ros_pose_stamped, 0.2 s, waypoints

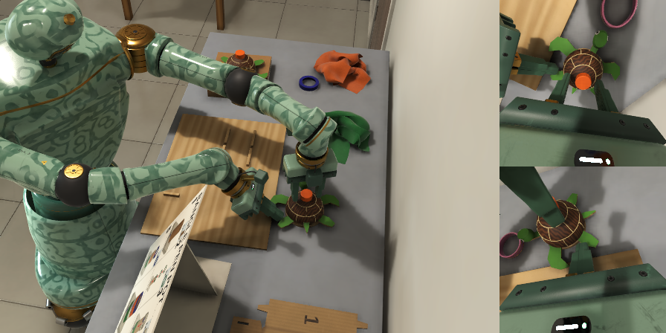R 676 236 19, 57 44 -70, 61 -79 0, 0. L 706 299 73, -1 0 -100, 52 85 0, 46. Base. Camera 1206 -338 1047, -50 45 -74, 68 74 0
right_pose: {position: {x: 0.6764, y: 0.2358, z: 0.0194}, orientation: {x: -0.873, y: -0.296, z: -0.366, w: 0.125}}
right_gripper: {position: 0.0000}
left_pose: {position: {x: 0.7063, y: 0.2992, z: 0.0731}, orientation: {x: -0.272, y: -0.962, z: -0.001, w: 0.005}}
left_gripper: {position: 0.0461}
base: {forward: 0.0000, left: 0.0000, turn_left: 0.000}

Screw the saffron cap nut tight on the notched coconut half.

right_pose: {position: {x: 0.6765, y: 0.2359, z: 0.0192}, orientation: {x: -0.873, y: -0.296, z: -0.366, w: 0.125}}
left_pose: {position: {x: 0.7063, y: 0.3000, z: 0.0732}, orientation: {x: -0.026, y: -1.000, z: -0.004, w: 0.003}}
base: {forward: -0.0001, left: 0.0002, turn_left: 0.000}
